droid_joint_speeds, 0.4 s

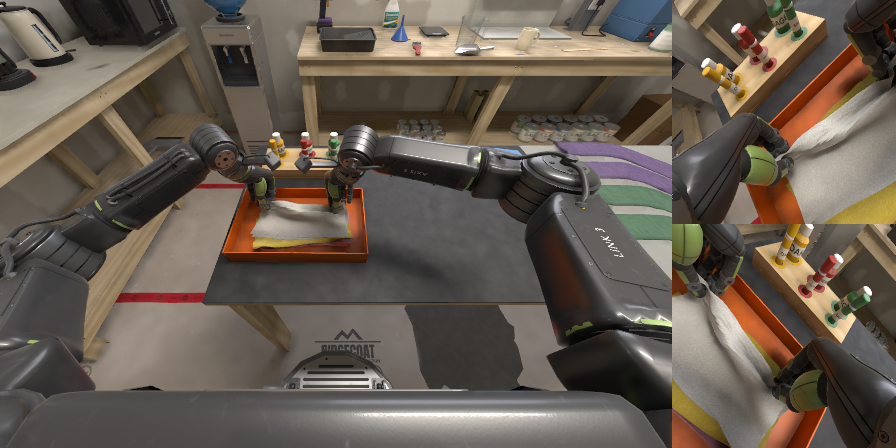R joints 84 21 -89 92 -114 72 -120, 508 6 43, -23 1 -97, 94 27 -22, 0, tips 15 37 125, 21 50 125, 4 47 125, -13 47 122, -28 49 110. L joints 63 44 -60 100 60 -83 38, 516 188 42, -23 -1 -97, -95 20 22, 0, tips 15 -44 123, 21 -57 126, 4 -54 124, -12 -50 122, -28 -52 109. Torso joints 354. Base. Head 0 52. Camera 98 1 495, 61 0 -79, 0 -100 0

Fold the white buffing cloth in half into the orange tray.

[0.01, 0.00, -0.01, 0.02, -0.04, -0.01, 0.02, 0.83, -0.003, -0.054, 0.009, 0.002, 0.059, 0.010, -0.002, 0.043, 0.003, -0.001, 0.045, 0.001, -0.002, 0.040, 0.000, 0.00, 0.00, 0.00, 0.02, -0.04, 0.03, 0.01, 0.80, -0.001, 0.053, 0.010, 0.001, -0.037, 0.005, -0.001, -0.032, 0.003, 0.000, -0.032, 0.001, 0.000, -0.035, 0.000, 0.000, 0.000, 0.000, 0.000, 0.00, 0.00]
